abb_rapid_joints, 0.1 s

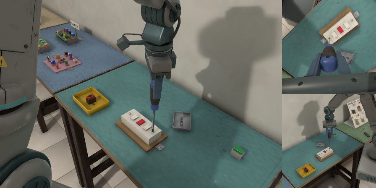R joints -3 21 -17 119 8 41 43, 478 -86 215, 1 -1 -100, 89 47 0, 31. Torso joints 601. Base. Camera -13 -214 589, 75 26 -61, 34 -94 2
MoveAbsJ [-2.8,20.6,-16.7,118.7,8.4,41.2,43.1], vmax, fine, tool0;
g_MoveTo 30.9;
Set_torso [601.0];
Set_base [0.0,0.0,0.0];

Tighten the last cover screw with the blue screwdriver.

MoveAbsJ [-8.7,21.7,-23.7,118.8,12.9,41.4,70.6], vmax, fine, tool0;
g_MoveTo 21.7;
